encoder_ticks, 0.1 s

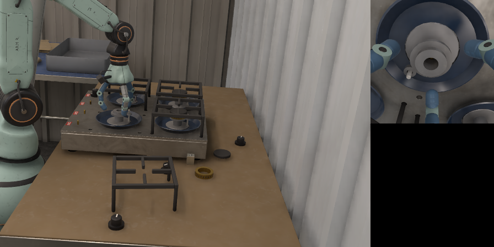R joints -30 -14 130 -8 55 -84, 245 134 133, 1 -2 -100, -48 88 -2, 80, tips 0 -48 147, 41 24 147, -41 24 146. Torso joints 181. Base. Camera 456 -1279 659, 1 93 -37, 100 2 7
1702,1888,3524,1954,2678,1091,80,0,-48,147,41,24,147,-41,24,146,181,0,0,2048

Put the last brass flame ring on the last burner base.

1727,1870,3457,1966,2759,1060,82,0,-49,147,43,25,147,-43,24,146,181,0,0,2048
